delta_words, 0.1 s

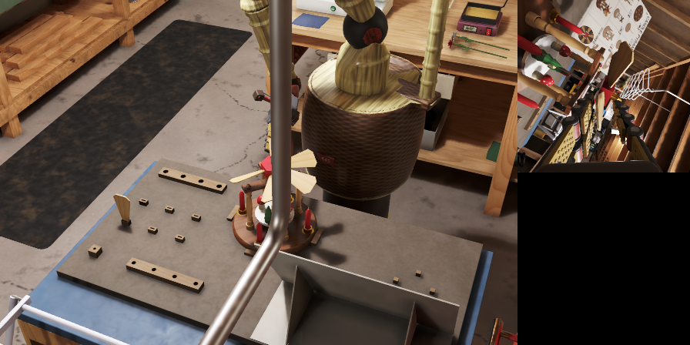R 23 1016 1409, -13 5 -99, 51 -85 -11, 30. Base. Camera 1245, -2 62 79, 100 3 0

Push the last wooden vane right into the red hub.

R right 0 tipaway 0 open 2 B500500500
